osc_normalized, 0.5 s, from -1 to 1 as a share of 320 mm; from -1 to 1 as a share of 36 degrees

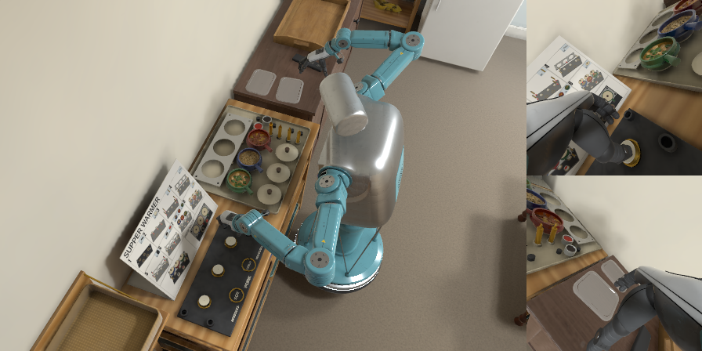R 360 -444 175, 0 0 -100, 99 17 0, 96, tips 15 -12 123, 21 106 124, 4 106 125. L 431 398 82, 0 0 -100, -95 31 0, 51, tips 15 -14 124, 24 -80 125, 7 -79 125. Base. Camera 97 1104 1579, 17 -54 -82, -94 -34 3

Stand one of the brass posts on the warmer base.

[0.000, 0.000, 0.000, 0.000, 0.000, 0.000, -1.00, 0.000, 0.000, 0.000, 0.000, 0.000, 0.000, 0.000, 0.000, 0.000, 0.053, -0.444, 0.054, 0.008, -0.002, -0.458, -0.07, 0.000, 0.000, 0.000, 0.000, 0.000, 0.000, 0.000, 0.000, 0.000, 0.000, 0.000, 0.000]
